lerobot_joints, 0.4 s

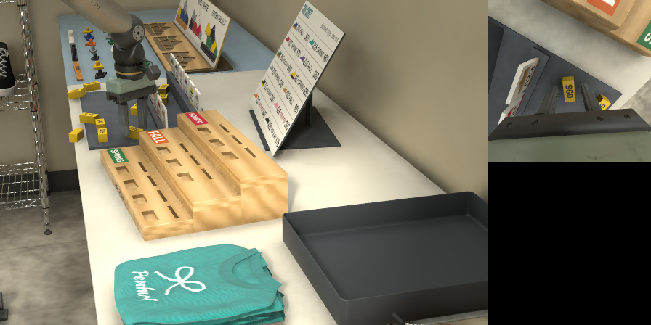R joints -35 52 0 77 0 51 90, 547 365 33, 0 0 -100, -82 -58 0, 42. Torso joints 497. Base. Camera 394 -1431 612, 21 91 -35, 97 -23 -2
{"j1.pos": -35.5, "j2.pos": 51.6, "j3.pos": 0.1, "j4.pos": 77.4, "j5.pos": 0.4, "j6.pos": 51.1, "j7.pos": 90.1, "grip.pos": 38, "t1.pos": 496.9, "forward.pos": 0.0, "left.pos": 0.0, "turn_left.pos": 0.0}

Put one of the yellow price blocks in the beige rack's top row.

{"j1.pos": -35.5, "j2.pos": 51.9, "j3.pos": 0.1, "j4.pos": 77.5, "j5.pos": 0.4, "j6.pos": 50.6, "j7.pos": 90.1, "grip.pos": 38, "t1.pos": 496.9, "forward.pos": 0.0, "left.pos": 0.0, "turn_left.pos": 0.0}
